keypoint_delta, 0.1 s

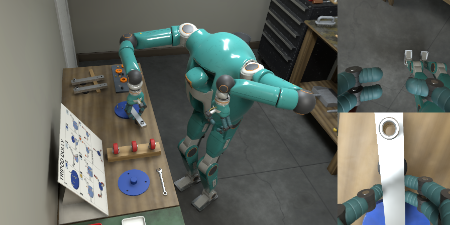R -113 1128 1261, 1 100 0, -86 1 -50, 23, tips 0 -20 145, 12 19 146, -12 19 146. L 257 975 1027, 0 100 0, -62 0 79, 26, tips 0 23 129, 12 -21 131, -12 -21 131. Base. Camera 1187, 3 66 75, 100 -5 0

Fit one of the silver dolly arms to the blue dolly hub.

R500504501487500491512500506t500518493i500486495m500486495 L500500500503500497497500504t500501500i500500500m500500500 B500500500
